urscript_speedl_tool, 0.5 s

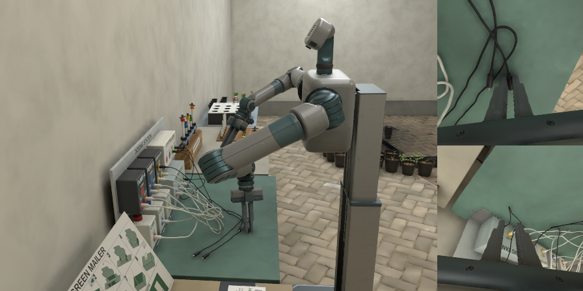R 10 692 2082, -50 82 -28, 49 0 -87, 22. L 101 873 1538, 4 97 -24, 99 0 16, 11. Base. Camera 887, -1 31 95, 100 3 0

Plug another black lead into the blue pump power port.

speedl(in_tool([0.000, 0.000, 0.000, 0.00, 0.00, 0.00]), a=5) # right
rq_move(211) # right
speedl(in_tool([-0.065, 0.058, -0.046, -0.14, 0.00, -0.56]), a=5) # left
rq_move(255) # left
set_base([0.000, 0.000, 0.000])
